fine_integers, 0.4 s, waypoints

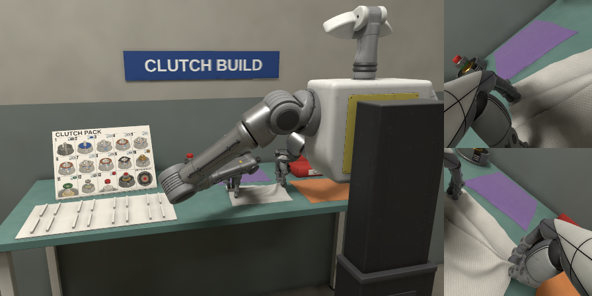R 477 55 52, -1 0 -100, 100 0 -1, 1, tips 17 42 134, 26 59 136, 7 60 135, -11 47 60. L 515 259 18, 0 0 -100, -100 0 0, 85, tips 11 -2 134, 26 -101 136, 7 -106 135, -11 -44 71. Base. Camera -825 635 564, 94 -23 -25, -24 -97 0
47736,5508,5220,-22257,-22149,100,81,1720,4243,13416,2580,5886,13551,657,6001,13547,-1116,4694,6025,51452,25900,1790,22180,-22220,14,8544,1055,-151,13397,2575,-10074,13559,695,-10556,13537,-1110,-4371,7098,0,0,0

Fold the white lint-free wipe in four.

47674,5497,5186,-22257,-22151,94,0,1820,5443,13020,2465,5308,13375,621,5412,13266,-1115,4702,6028,51119,25637,2432,22227,-22263,147,5325,1361,-1895,13384,2574,-8257,13547,692,-8863,13509,-1112,-4370,7108,-49,-82,2
